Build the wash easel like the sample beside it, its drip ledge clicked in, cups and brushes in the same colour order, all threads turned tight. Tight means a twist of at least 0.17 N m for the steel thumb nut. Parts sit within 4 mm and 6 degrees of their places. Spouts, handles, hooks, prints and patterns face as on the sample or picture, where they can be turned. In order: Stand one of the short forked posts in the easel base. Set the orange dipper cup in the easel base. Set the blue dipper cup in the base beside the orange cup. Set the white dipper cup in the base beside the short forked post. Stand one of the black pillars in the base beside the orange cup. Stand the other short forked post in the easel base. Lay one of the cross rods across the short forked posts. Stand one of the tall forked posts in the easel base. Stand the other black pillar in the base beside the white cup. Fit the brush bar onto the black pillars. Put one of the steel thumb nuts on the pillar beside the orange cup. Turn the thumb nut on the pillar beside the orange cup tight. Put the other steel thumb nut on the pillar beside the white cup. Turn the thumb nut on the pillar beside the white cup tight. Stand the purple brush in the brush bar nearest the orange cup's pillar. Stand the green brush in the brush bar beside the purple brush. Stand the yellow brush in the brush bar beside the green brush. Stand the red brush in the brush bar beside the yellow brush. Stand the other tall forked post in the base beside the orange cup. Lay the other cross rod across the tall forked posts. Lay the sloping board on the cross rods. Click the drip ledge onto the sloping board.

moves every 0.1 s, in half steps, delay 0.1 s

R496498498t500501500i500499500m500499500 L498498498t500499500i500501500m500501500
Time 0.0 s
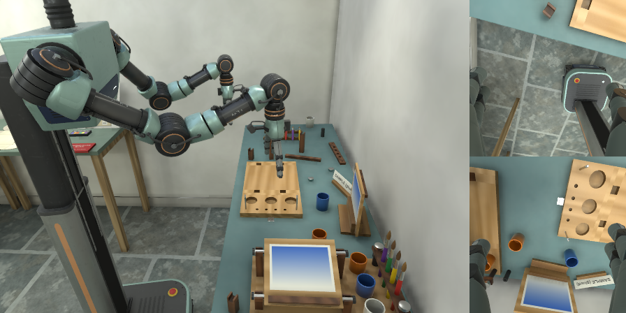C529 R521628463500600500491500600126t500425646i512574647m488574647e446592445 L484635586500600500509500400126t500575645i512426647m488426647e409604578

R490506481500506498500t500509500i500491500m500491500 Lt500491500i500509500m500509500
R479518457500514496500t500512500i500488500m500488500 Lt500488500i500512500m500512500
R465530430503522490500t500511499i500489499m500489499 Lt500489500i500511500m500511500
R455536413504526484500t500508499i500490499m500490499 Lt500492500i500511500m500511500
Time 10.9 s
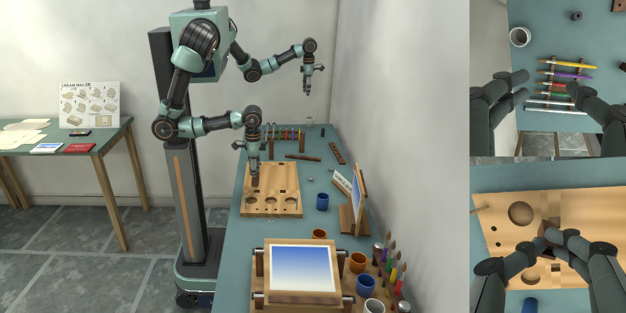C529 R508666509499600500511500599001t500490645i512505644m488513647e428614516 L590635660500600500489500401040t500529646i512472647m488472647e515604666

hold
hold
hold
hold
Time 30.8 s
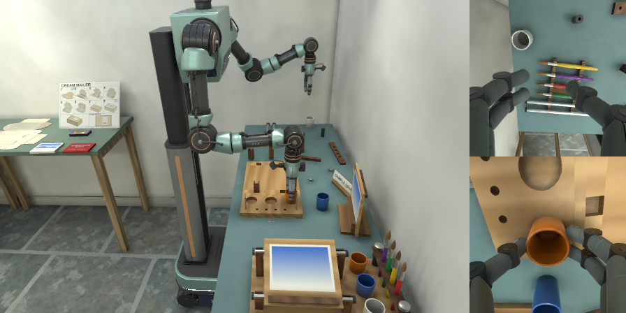C529 R541681493499600500517501599040t500470645i512527646m488527647e462621500 L591635661500600500489500401040t500529646i512472647m488472647e517604667

R498484498t500497500i500504500m500504500
R498470498t500494500i500506500m500506500
R498462498t500496500
R498464500i500503500
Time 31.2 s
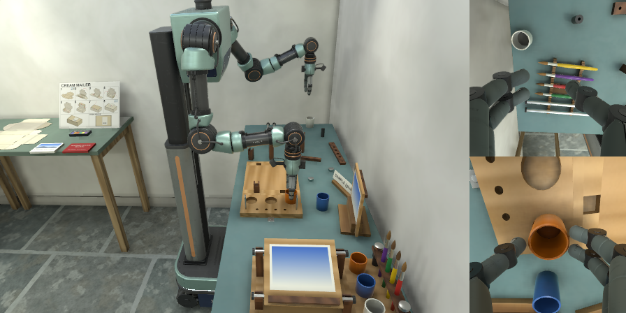C529 R541678493499600500517501599049t500466645i512533646m488532647e462621499 L591635661500600500489500401040t500529646i512472647m488472647e517604667

R500476500
hold
hold
hold
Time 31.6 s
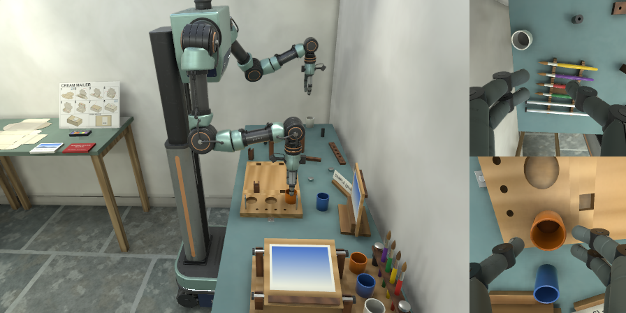C529 R541674493499600500517501599052t500465645i512534646m488534647e462621498 L591635661500600500489500401040t500529646i512472647m488472647e517604667

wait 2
R506472497t500499500i500501500m500502500
R520448494
R547436488
R571446482t500499500i500501500
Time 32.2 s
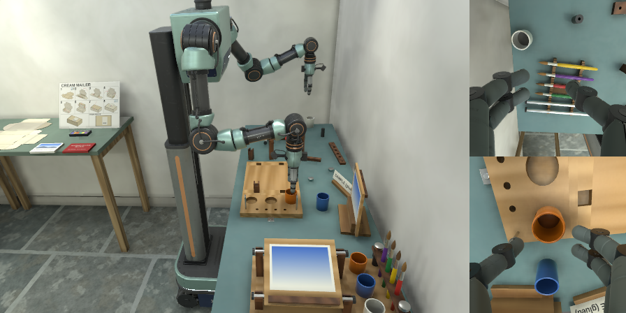C529 R542670492499600499517501599053t500464645i512534646m488535647e464621497 L591635661500600500489500401040t500529646i512472647m488472647e517604667

R588464476
R594488476
R586520478
R567546484500500498500
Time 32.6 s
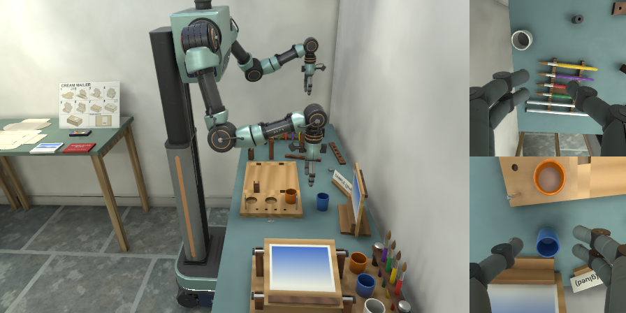C529 R560662488499600500517501599055t500464645i512535646m488535647e482619496 L591635661500600500489500401040t500529646i512472647m488472647e517604667

R537558491
R512556497
R498536500
hold
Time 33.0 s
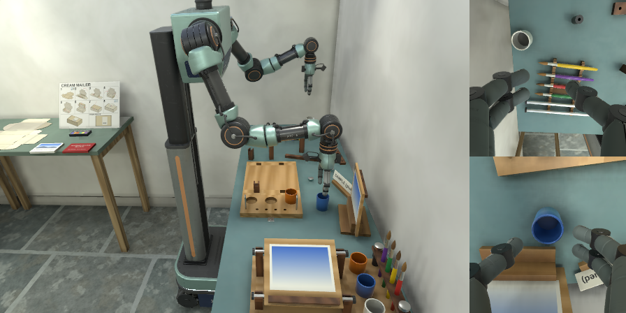C529 R569672486499600500517500599055t500464645i512535646m488536647e491617497 L591635661500600500489500401040t500529646i512472647m488472647e516604668

hold
hold
R498516498
R498534496
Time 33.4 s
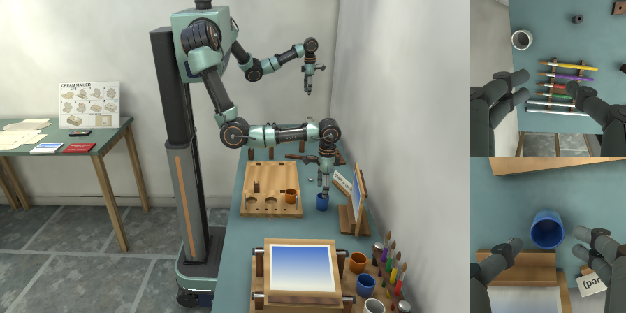C529 R569674486500600500517500599055t500464645i512535646m488536647e490617498 L591635661500600500489500401040t500529646i512472647m488472647e517604667

R496542498
R498538498
R498524500
hold
